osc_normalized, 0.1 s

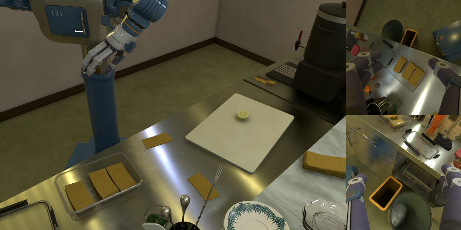R 624 -322 165, 29 81 -52, 94 -12 33, 126, tips 0 -75 146, 12 74 147, -12 74 147. L 542 229 398, 12 -61 -78, -87 32 -38, 83, tips 0 54 146, 12 -46 147, -12 -46 147. Camera 1290 490 816, -80 -5 -60, -9 100 4

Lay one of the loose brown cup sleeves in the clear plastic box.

[0.000, 0.000, 0.000, 0.000, 0.000, 0.000, -1.00, 0.000, 0.000, 0.000, 0.000, 0.000, 0.000, 0.000, 0.000, 0.000, -0.050, 0.051, -0.075, 0.027, 0.007, -0.173, -0.11, 0.000, -0.013, 0.000, 0.000, -0.013, -0.001, 0.000, -0.013, -0.001]
